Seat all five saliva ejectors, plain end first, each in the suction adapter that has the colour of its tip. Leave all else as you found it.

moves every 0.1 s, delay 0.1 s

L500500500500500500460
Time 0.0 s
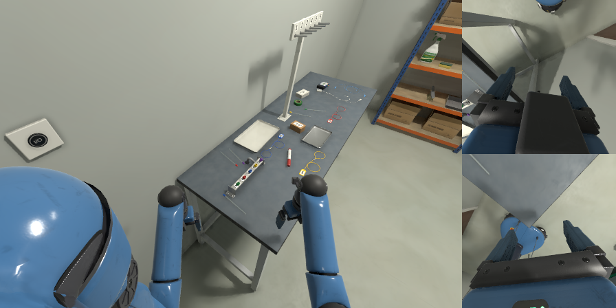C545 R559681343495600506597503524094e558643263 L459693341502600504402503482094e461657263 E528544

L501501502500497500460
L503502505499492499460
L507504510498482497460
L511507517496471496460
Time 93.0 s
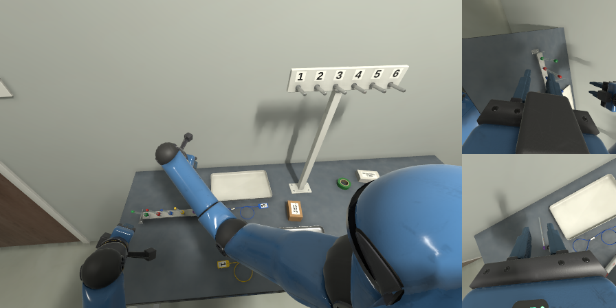C545 R460662400512581557598500478034e505635310 L418656321474570567538444573034e450657215 E471544

L491480485502502500500
L495488491501501500500
L497494496
L499498499
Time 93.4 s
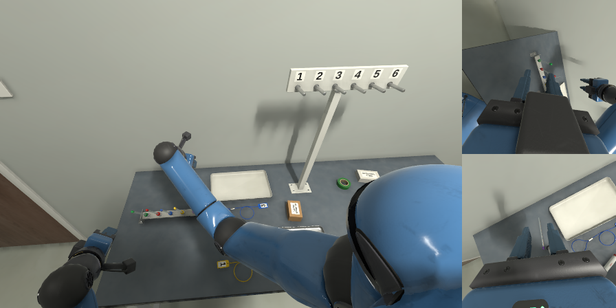C545 R460662400513581557597500478034e504635310 L414648315476567570540442571034e450657214 E471544

hold
hold
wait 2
R500502500 L500502500
R500507500e500507500 L500507500e500507499
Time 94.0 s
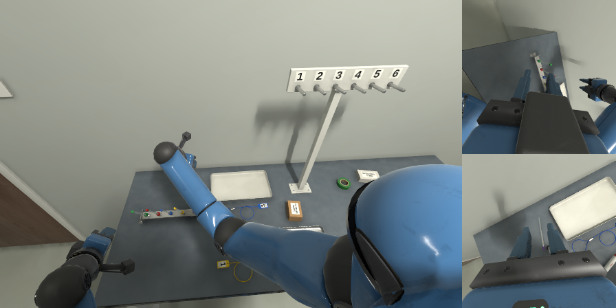C545 R460662400513581557597500478034e504635310 L414648315475567570540442571034e450657214 E471544

R500514500e500516500 L500514500e500516500
R500520500e500521500 L500520500e500521499
R500525500e501522499 L500525501e501521496
R500525500e501521499 L500525500e501520496
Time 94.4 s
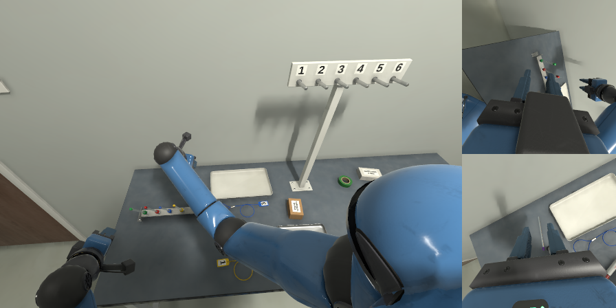C545 R460663400513581557597500478034e504636309 L414648315475567570540442571034e450658213 E471544

R500521500e500520500 L500521499e501520498
R500518500e500520500 L500518499e500520500
R500519500e500520500 L500519500e500520500
R500519500e500520500 L500518500e500520500
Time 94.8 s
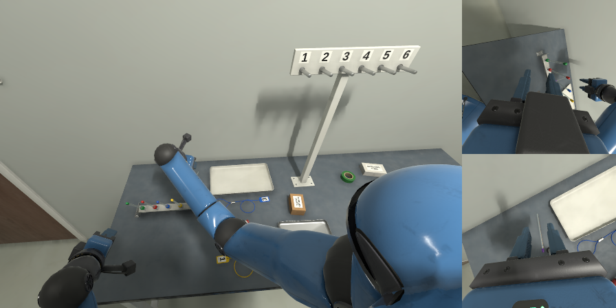C545 R460664400513581557597500478034e504636309 L414649315475567570540442571034e450658213 E471544

R500519500e500520500 L500519500e500520500
R500519500e500520500 L500519500e500520500
R500516499e500520500 L500517500e500520501
R500511499e499518501 L500511500e498519504
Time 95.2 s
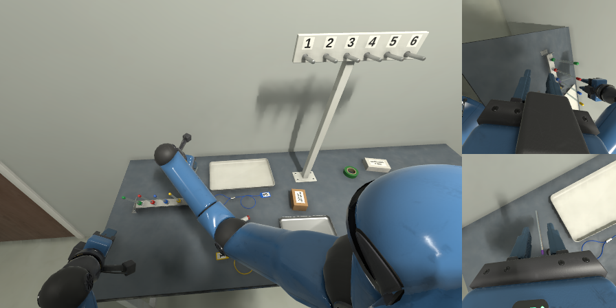C545 R460664400513581557597500478034e504636309 L414649315475567570540442571034e450658213 E471544

hold
hold
hold
hold
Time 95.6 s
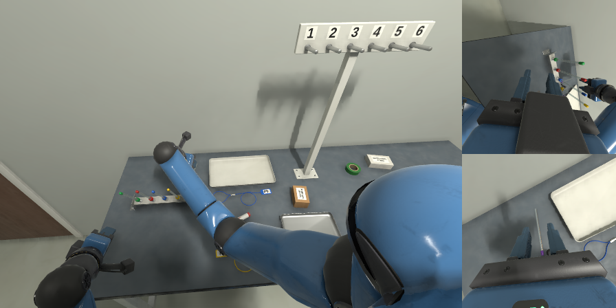C545 R460662400513581557597500478034e504635309 L414647315475567570540442571034e450657214 E471544

hold
R500506505500500500497
R501512511
R502522520500499500500
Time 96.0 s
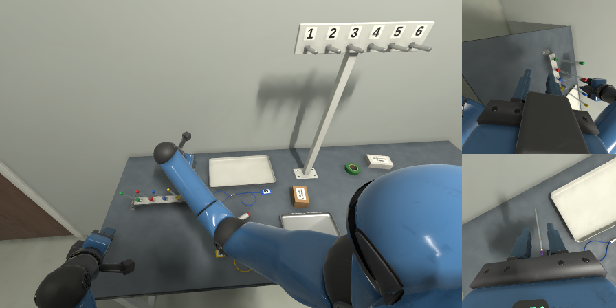C545 R460664402513581557597500478034e504634311 L414648315475567570540442571034e450657215 E471544

R502531527500499500497
R502534528
R502532524501499500497
R501525515
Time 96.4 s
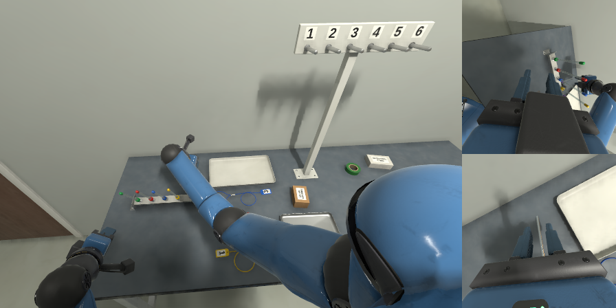C545 R461677413513581557598500478026e503628318 L414648315475567570540442571034e450657214 E471544

R500516506501500501497
R500508501
R500504500500500500497
hold
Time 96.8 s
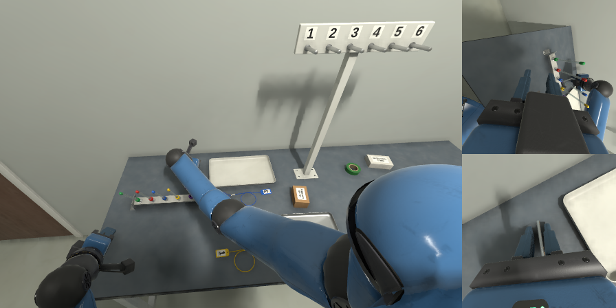C545 R461683415513581558598500478020e502627319 L414648315475567570540442571034e450657214 E471544

R500502500500500500497
hold
R501502500500500500497
hold
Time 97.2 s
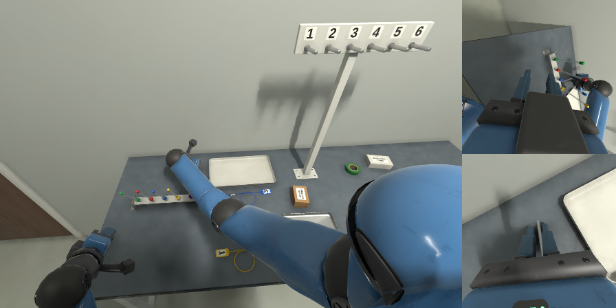C545 R461683416513581558598500478015e502627319 L414648315475567570540442571034e449657215 E471544

R500502501499500500497
hold
R500502501500500500497
hold
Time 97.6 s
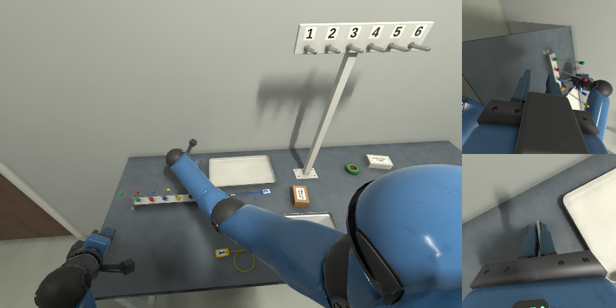C545 R461683416513581557598500478007e502626320 L414648315475567570540442571034e449657215 E471544

R500502500500500500497
hold
hold
hold
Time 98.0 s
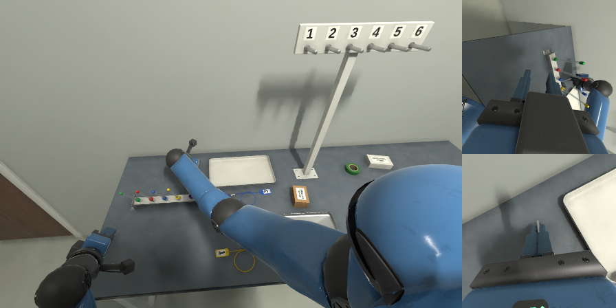C545 R461683416513581557598500478005e502626320 L414648315475567570540442571034e449657215 E471544

R500494500
R500484500500500501507
R502471500501502503500 L500500500
R505465498502505505500
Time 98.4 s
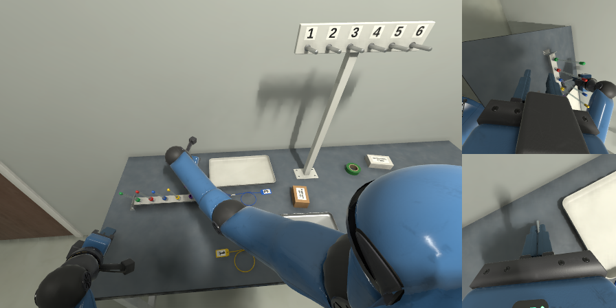C545 R461677415511581558597502477005e503628318 L414648315475567570540442571034e450657214 E471544

R510471494503509510500
R515482490505513516500
R519490486506516520500
R522493483506518522500
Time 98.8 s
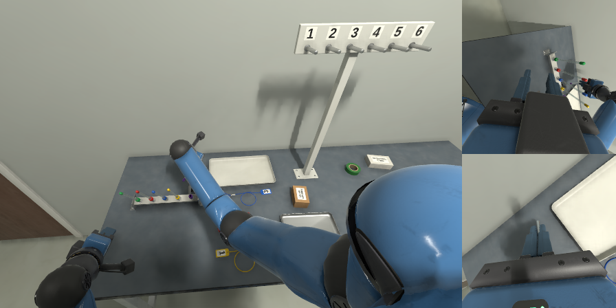C545 R467667411504579562589525461006e511637312 L414648315475567570540442571034e450657214 E471544

R524495478505519523500
R524497474505520524500
R525497469504521525500
R524498464503521527500
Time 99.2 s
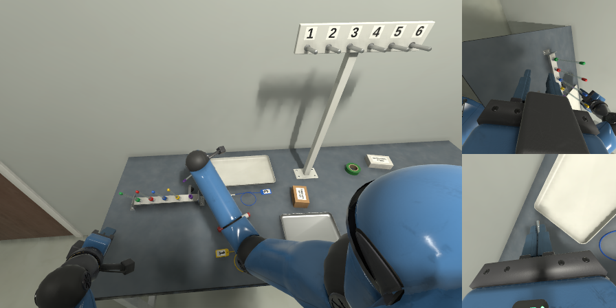C545 R477665400495574567558557442006e522648298 L414648315475567570540442571034e450657214 E471544

R519499459501520530500
R512499455499518532500
R501499452496515533500
R489499449493511534500
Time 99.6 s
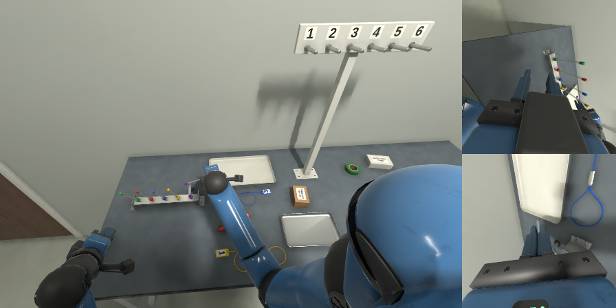C545 R483664380480569569509572431006e535656279 L414648315475567570540442571034e449657214 E471544

R479497447490506535500
R473495447487502534500
R473493453485500531500
R475492464486499526500
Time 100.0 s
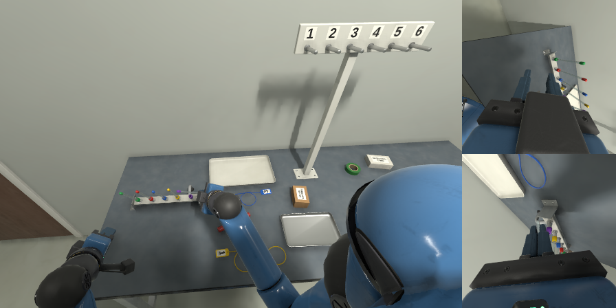C545 R473662358451564559472553420006e545657265 L414648315475567570540442571034e450657214 E471544

R482496488490498518500
R488501510494499510500
R494503517497499505500
R498503512
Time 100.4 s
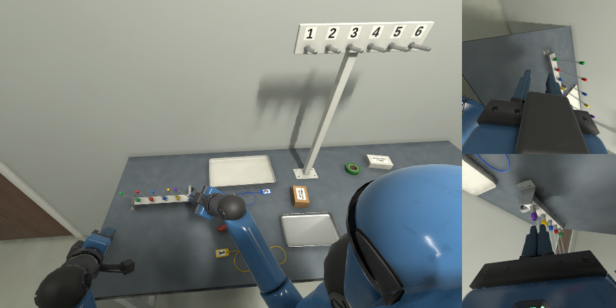C545 R467661358438559552465538415006e544657266 L414648315475567570540442571034e450657214 E471544

R499501506
hold
hold
hold
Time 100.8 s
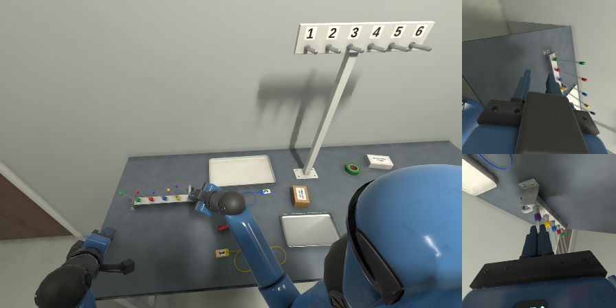C545 R467662360438559552465538415006e543657267 L414648315475567570540442571034e450657214 E471544

R498501501501501500500
R495501502
R494502503
R493502504
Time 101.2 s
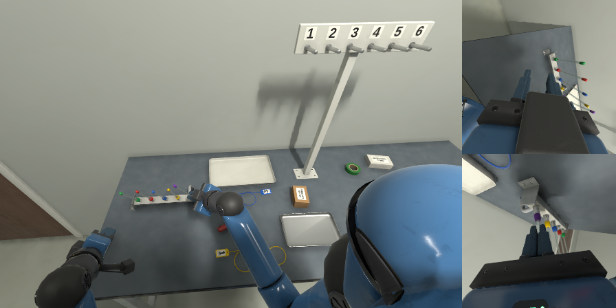C545 R465662360439559553464539415006e543657268 L414648315475567570540442571034e450657214 E471544

R494501504
R496501503
R498501501
R498501501
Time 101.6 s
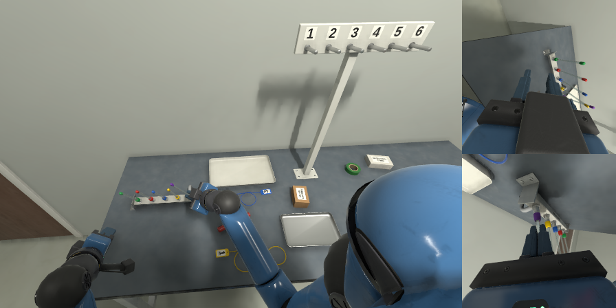C545 R464663362439559553464539415006e542657269 L414648315475567570540442571034e450657214 E471544

R500501500503497506500
R502502500505494513500
R504503499506493515500
R505504500506494513500
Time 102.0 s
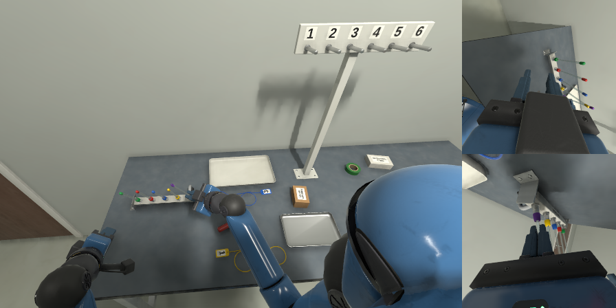C545 R464663362427545551464539415006e545657264 L414648315475567570540442571034e450657214 E471544

R504504500503497507500
hold
R501502501
hold
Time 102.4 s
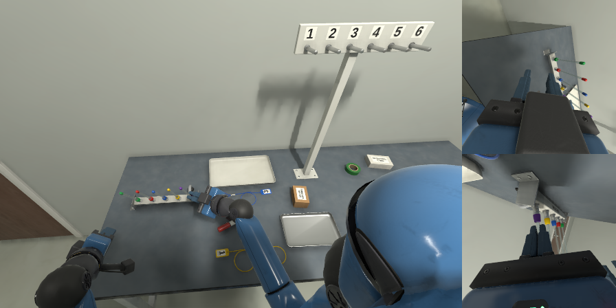C545 R465664362423538550464539415006e546657262 L414648315475567570540442571034e450657214 E471544

R501502501500501500490
R501502500
hold
R501503501499500499500
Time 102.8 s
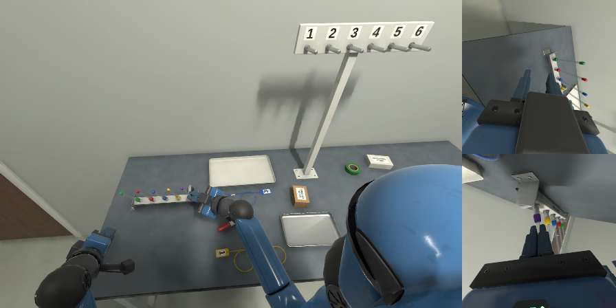C545 R465664362423537551463539416005e546657262 L414648315475567570540442571034e450657215 E471544

R501504501
R501506502
R501507503
R501509503
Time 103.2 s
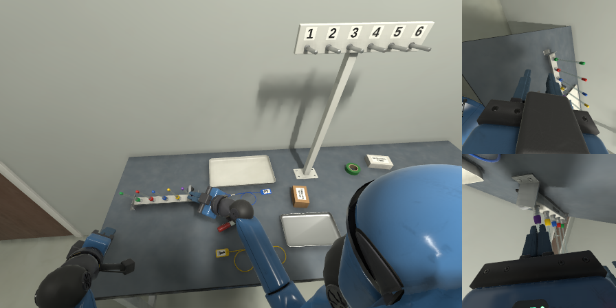C545 R465665362422537551464539415005e546657263 L414648315475567570540442571034e450657215 E471544

R501510504
R501511504
R501508502
R500508502
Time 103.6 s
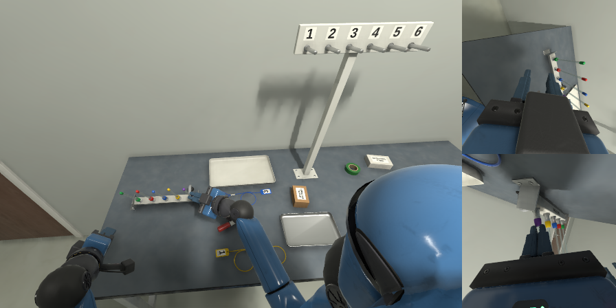C545 R465666363422536551463539416005e546657263 L414648315475567570540442571034e450657215 E471544

R499508503
R499508504
hold
R500508504
hold
R500508503
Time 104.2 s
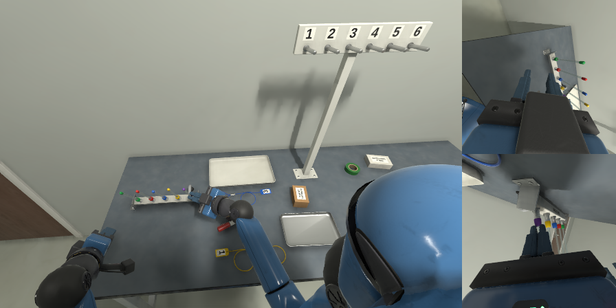C545 R465666363422536551463539416005e546657263 L414648315475567570540442571034e449657215 E471544

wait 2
R500504501
R500500500
R500499499
hold
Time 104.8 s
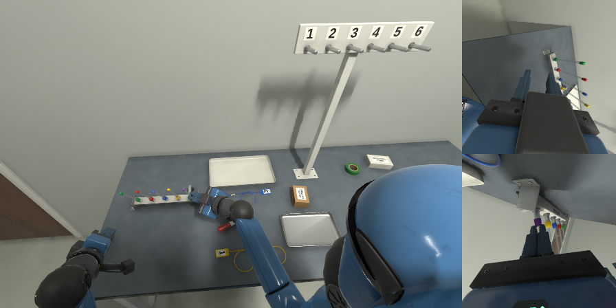C545 R465666362423538551463539415005e546657262 L414648315475567570540442571034e450657214 E471544

hold
hold
R500499500500500500514
hold
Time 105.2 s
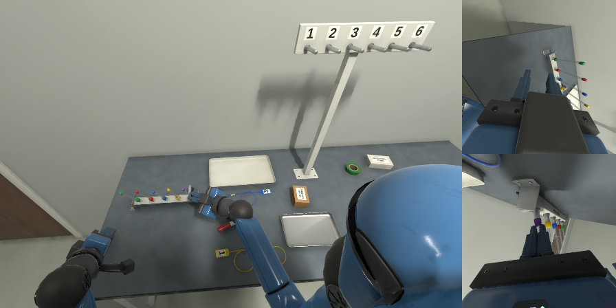C545 R465666362423539551464539415005e546657262 L414648315475567570540442571034e450657214 E471544

hold
hold
hold
hold
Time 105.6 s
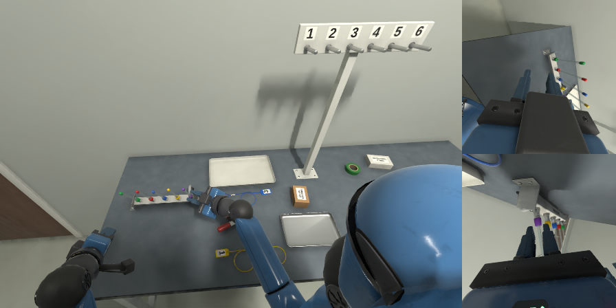C545 R465666362423539551464539415019e546657262 L414648315475567570540442571034e450657214 E471544

R505498496 L500500500500500500540
R512494492500500500540 L500500500500500500540
R523488485500500500540 L500500500500500500540
R530483481500500500540 L500499499500500500540
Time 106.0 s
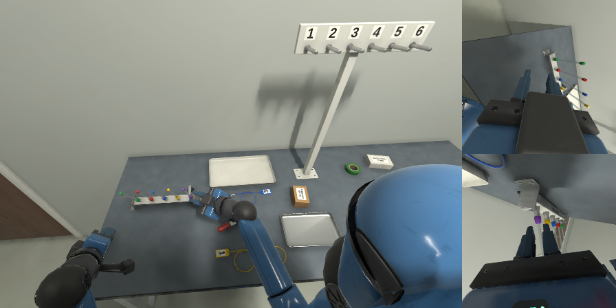C545 R471663359423539551463539415019e548656257 L414648315475567570540442571035e450657214 E471544

R527479482500500500540 L501499499501500500540
R520478486500500500540 L501500500500500500540
R512483492500500500540 L500500501500500500530
R506489496500500500540
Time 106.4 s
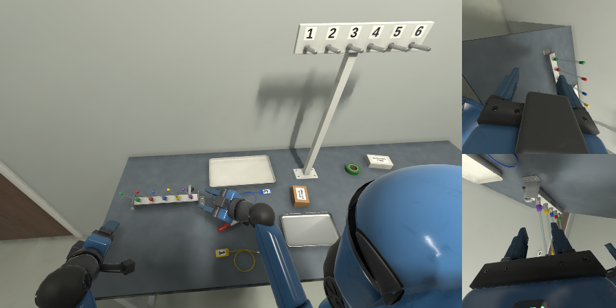C545 R480654353423539551463539415062e549656251 L414648315475567570540441570093e449657214 E471544

R502495498500500500532
hold
L500500499
hold
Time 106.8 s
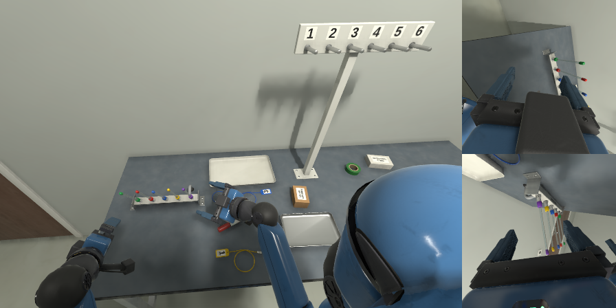C545 R481653352423539551463539415094e549655250 L414648315475567570540441570094e450657214 E471544

hold
hold
hold
hold
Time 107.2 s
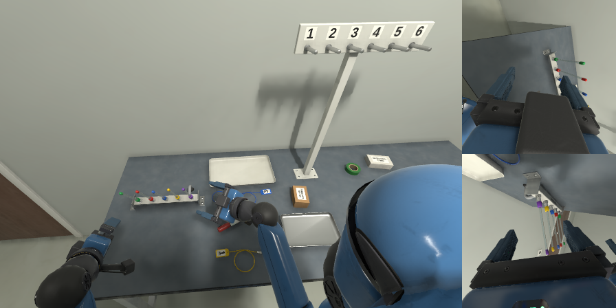C545 R481653352423539551463539415094e549655250 L414648315475567570540441570094e450657214 E471544

hold
hold
hold
hold
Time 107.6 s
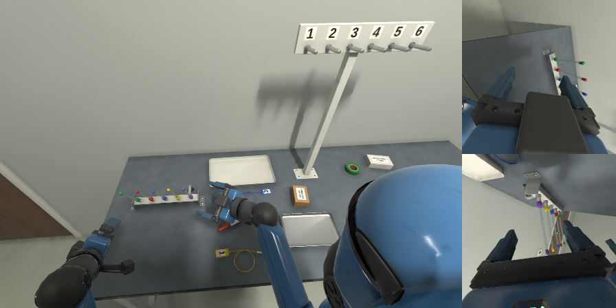C545 R481653352423539551463539415094e549655250 L414648315475567570540441570094e450657214 E471544

done
